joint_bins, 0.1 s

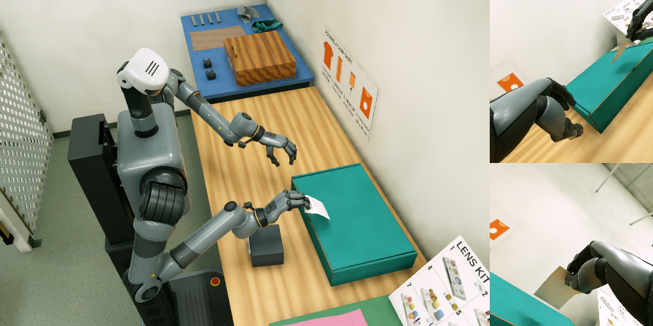R joints -28 12 -32 132 73 25 -83, 489 -111 191, 94 -1 -35, 35 -1 94, 0, tips 17 42 123, 24 54 124, 6 55 124, -13 52 120. L joints 15 77 -52 130 0 -30 77, 499 143 143, 26 -25 -93, -87 35 -34, 39, tips 17 -19 124, 26 -75 124, 6 -75 124, -15 -75 121. Torso joints 697. Base. Camera 163 -934 1214, 12 72 -69, 97 -22 -6

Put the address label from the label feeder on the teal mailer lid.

140 127 138 124 167 125 98 0 128 128 128 128 128 128 128 128 128 128 128 128 128 128 128 128 128 128 128 106 128 128 128 128 128 128 128 128 128 128 128 128 128 128 128 128
